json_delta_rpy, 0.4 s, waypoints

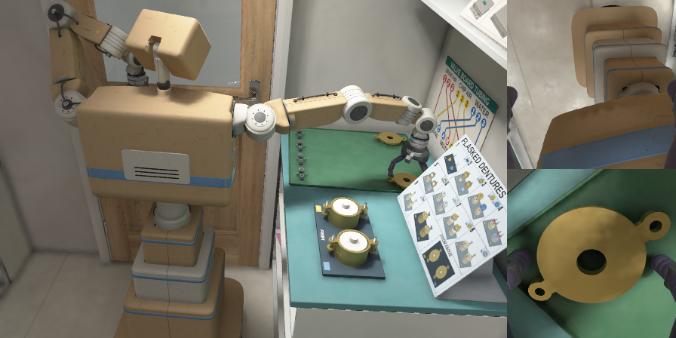R 172 -811 23, 0 0 -100, 57 82 0, 105, tips 0 -61 146, 0 61 147. L 185 129 172, 0 0 -100, 0 -100 0, 126, tips 0 75 146, 0 -74 147. Base. Camera -1086 -319 895, 82 4 -57, 7 -100 4

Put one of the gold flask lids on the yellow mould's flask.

{"right": {"position": {"x": 0.4, "y": 0.1, "z": -0.1}, "rotation": {"roll": 0.0, "pitch": -0.1, "yaw": 0.1}, "grip": 0.64, "thumb": {"thumb_x": 0.0, "thumb_y": 13.0, "thumb_z": 0.0}, "index": {"index_x": 0.0, "index_y": -12.0, "index_z": 0.0}}, "left": {"position": {"x": 0.1, "y": 0.1, "z": -0.1}}, "base": {"forward": 0.0, "left": -0.1, "turn_left": 0.0}}
